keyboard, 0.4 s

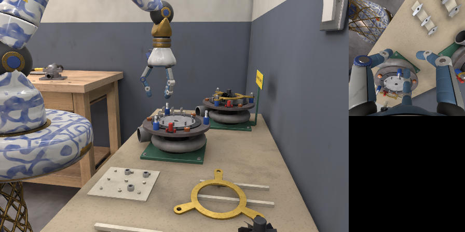R -40 178 882, 0 100 -1, 100 0 6, 54, tips 0 -42 147, 27 16 147, -27 16 147. Base. Camera 317, 0 28 96, 100 -1 0

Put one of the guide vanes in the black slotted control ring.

> a16 f25 w54 e5 x27 thumb 0 16 0 index -6 -3 0 middle 5 -3 0
